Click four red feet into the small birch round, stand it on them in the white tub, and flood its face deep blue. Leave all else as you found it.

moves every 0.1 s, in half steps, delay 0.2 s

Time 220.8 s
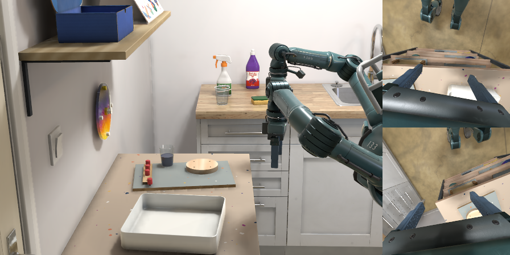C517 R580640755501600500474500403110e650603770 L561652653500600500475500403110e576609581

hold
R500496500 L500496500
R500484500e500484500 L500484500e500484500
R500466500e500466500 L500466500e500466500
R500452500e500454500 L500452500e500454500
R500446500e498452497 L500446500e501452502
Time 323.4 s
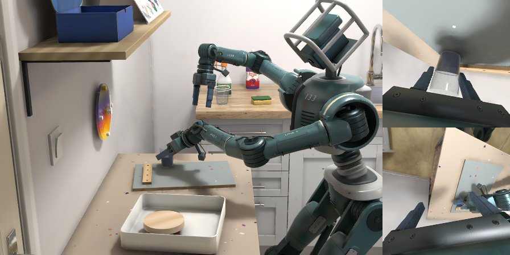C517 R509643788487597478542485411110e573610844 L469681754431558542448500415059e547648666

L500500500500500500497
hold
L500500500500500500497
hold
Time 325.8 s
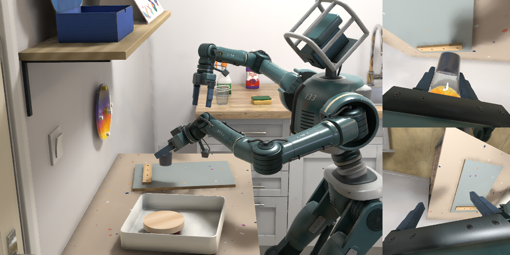C517 R509643788487597478542485411110e573609844 L469665708425558530459495409053e551640631

L500500389496490501500e542494436
L500500389495490503500e545494439
L499500386495490503500e549494440
L500502389497492501500e546492448
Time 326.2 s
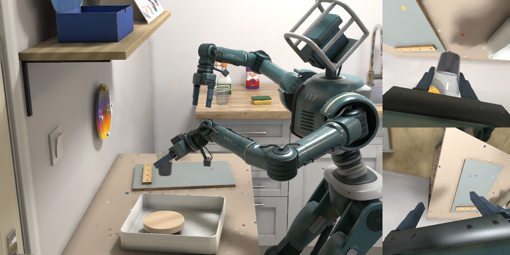C517 R509643788487597478542485411110e573609844 L469665685422559523466492406053e559639617

L500502389497492501500
L500500389496490501500
L499500391496490501500
L500500389496490501500
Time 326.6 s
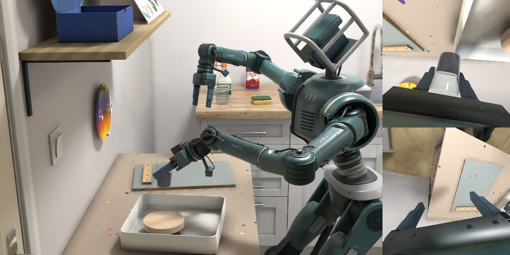C517 R509643788487597478542485411110e573609844 L469665661420558517472489405053e569638605

L500500389496490501500
L501500393493492502500e538486472
L499502399487496502500e533482477
L500502410478500503500
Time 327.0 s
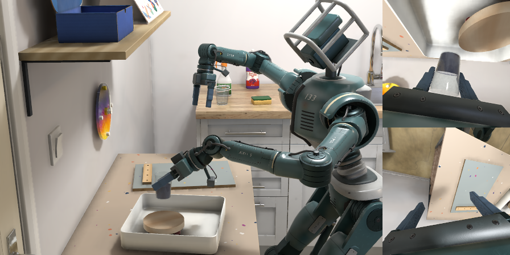C517 R509643788487597478542485411110e573609844 L469665639419558510479486403053e579637598

L500502422468504502500
L499502432458510501500
L499500439451514501500
L498500447451514501500
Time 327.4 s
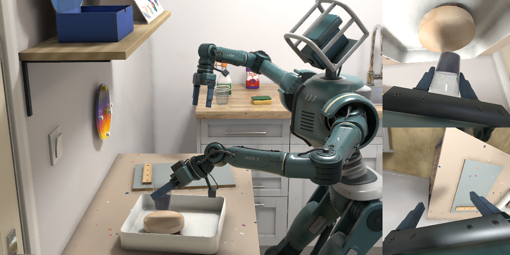C517 R509643788487597478542485411110e573610844 L469666620418558500478469408053e584634594

L500502456458512501500
L500500468470508503500
L500498479480504502500
L501500492
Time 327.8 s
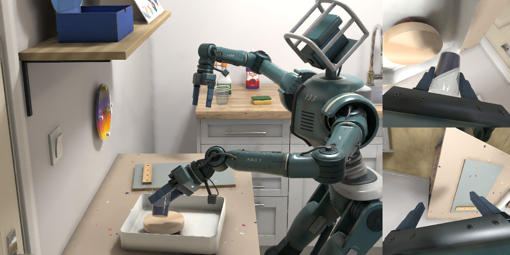C517 R509643788487597478542485411110e573610844 L468666610417555490470441425053e586633593

hold
L500500500500500500500
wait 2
L501502498486504498500
L499504497472510495500
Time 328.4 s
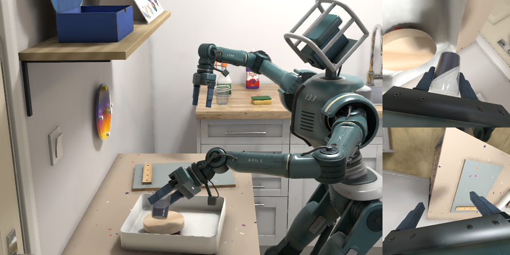C517 R509643788487597478542485411110e573610844 L469666608417554488469437429053e586633593

L498504499464512495500
L498504499462510494500
L499506502462508494500
L499504502466508495500
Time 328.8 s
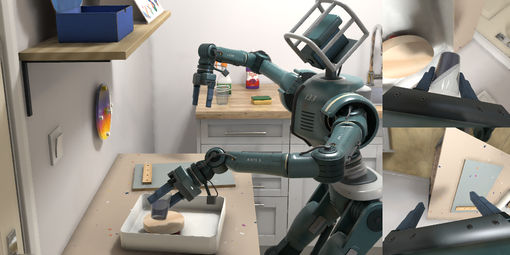C517 R509643788487597478542485411110e573610844 L468667608417554484464427442053e585632593

L499504502476504496500e492492504
L500502500486502498500
L500500500494500500500
L500500500496500501500
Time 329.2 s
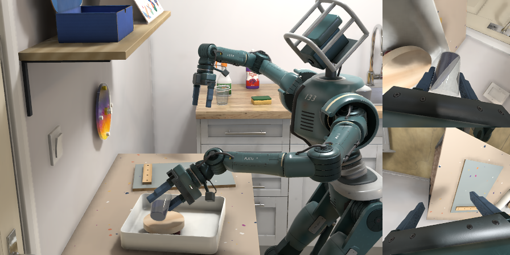C517 R509643788487597478542485411110e573610844 L468668608418552475459417462053e583632594

L500500500496500499500
L502500501494502498500
L502500501494502498500
L501502503494500500500
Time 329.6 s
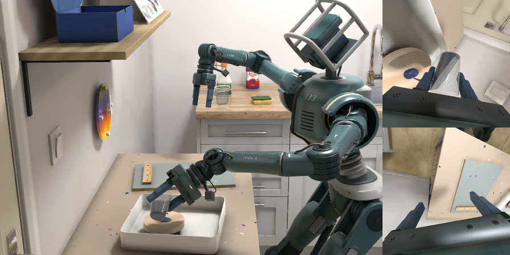C517 R509643788487597478542485411110e573609844 L468668608418551473458416466053e583631594

L498502506496500501500
L496502507496500501500
L491500503494500498500
L489500501494502498500
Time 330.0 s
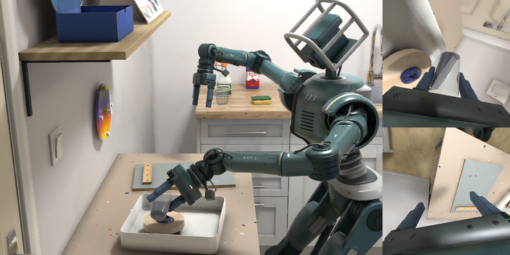C517 R509643788487597478542485411110e573609844 L468668608418551472458415470053e582631595

L487500494494502500500
L487500487494500500500
L491500482
L497498476496500499500
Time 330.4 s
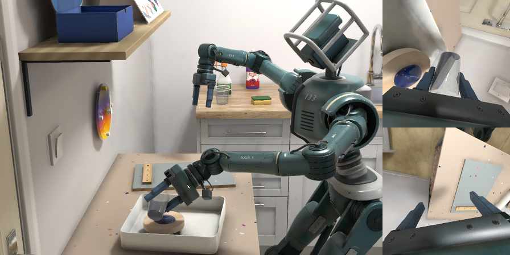C517 R509643788487597478542485411110e573609844 L466668608418550471457414474053e580632596

L509500471494502500500
L519500473494500500500
L531500481494500500500
L538498491494500500500
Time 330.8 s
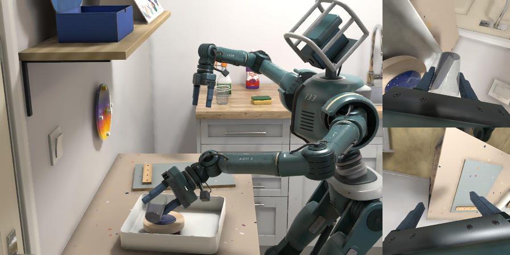C517 R509643788487597478542485411110e573609844 L465668604419549469456413477053e581631596

L544500506494500500500
L544500520494500500500
L535498536494500498500
L523498547494500498500
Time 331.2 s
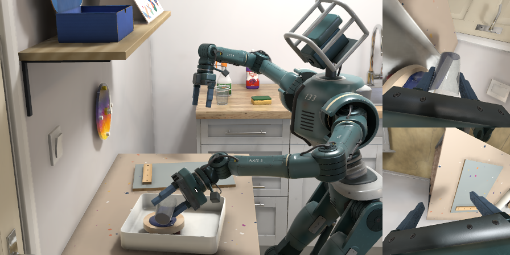C517 R509643788487597478542485411110e573609844 L473668602419548467456412481053e587631592

L505500556494500500500
L487502559494502500500e460500521
L468500553494502500500
L452496539494500500500
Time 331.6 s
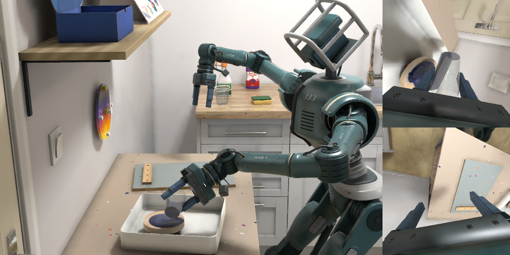C517 R509643788487597478542485411110e573609844 L478668611419547465456412485053e587632592

L443498520494500500500
L439498501494500500500
L441498481
L450498467496500501500
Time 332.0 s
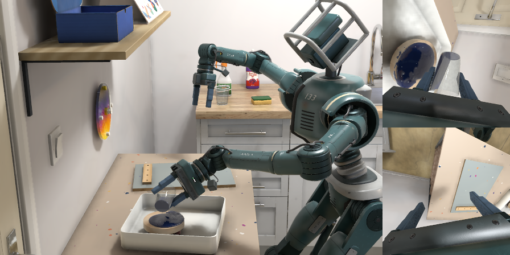C517 R509643788487597478542485411110e573609844 L469668619419545463456411489053e577632598

L465498451494500500500
L480498443494500500500
L499498439494500500500
L516498442494500500500
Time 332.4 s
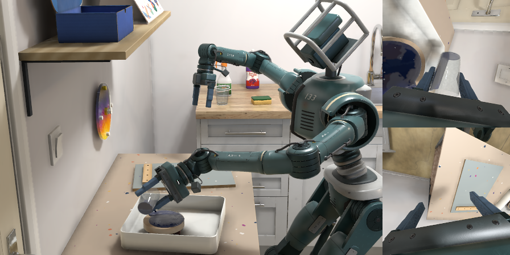C517 R509643788487597478542485411110e573609844 L459668613419544461456411492053e571633603

L535498450494500500500e539490470
L546498462494500500500
L555498480494500500500
L560500496494500500500
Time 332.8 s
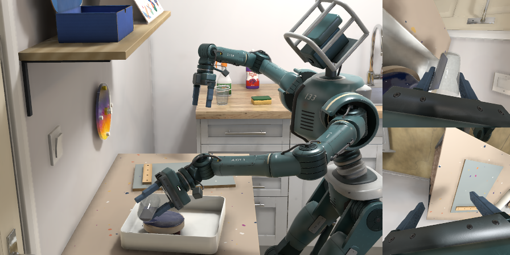C517 R509643788487597478542485411110e573609844 L461667601419542460456410496053e576632599

L558498515494500500500
L550498529494500500500
L536498545494500500500
L525500554494500498500
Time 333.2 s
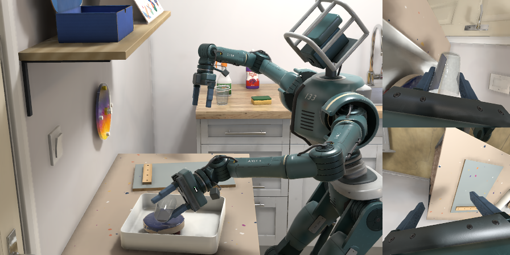C517 R509643788487597478542485411110e573609844 L473667600419540458456410501053e586631593

L506500559495500496500
L490500558493500496500e462498519
L473498552490500497500e448498530
L459496542489500496500e445498535
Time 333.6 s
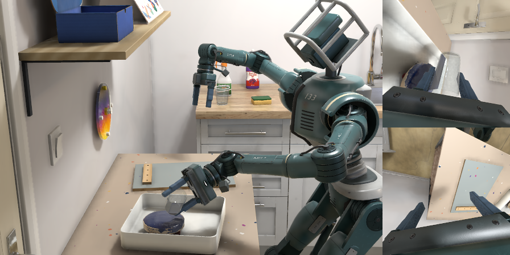C517 R509643788487597478542485411110e573609844 L479667610419539456455411504053e585632593

L450496526485500493500e446498537
L446498512482500492500e447496540
L447496496480498491500
L452494480481498494500
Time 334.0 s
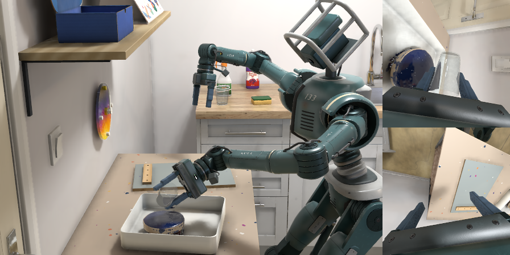C517 R509643788487597478542485411110e573609844 L471666619420538453452413512053e574632600

L463496465481500494500
L476498457482500492500
L493496451482498492500
L507496452479496493500
